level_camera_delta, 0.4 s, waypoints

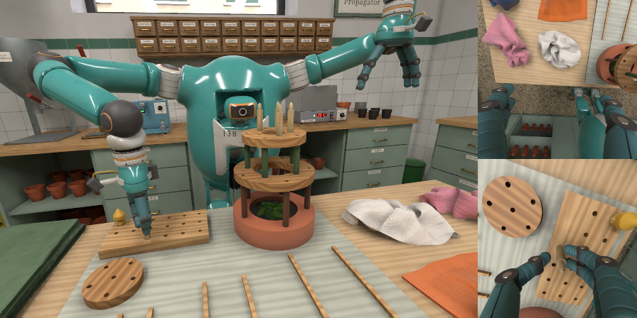R -223 282 439, 0 100 3, -51 -2 86, 19, tips 0 -19 146, 12 18 147, -12 17 146. L 380 3 611, 0 100 0, -98 0 -19, 126, tips 0 75 145, 12 -74 147, -12 -74 147. Base. Camera 1160, -1 30 95, 100 4 0

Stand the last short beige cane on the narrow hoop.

R500500500500500500484t500509500i500491500m500492501 L499500500500500500500 B500500500
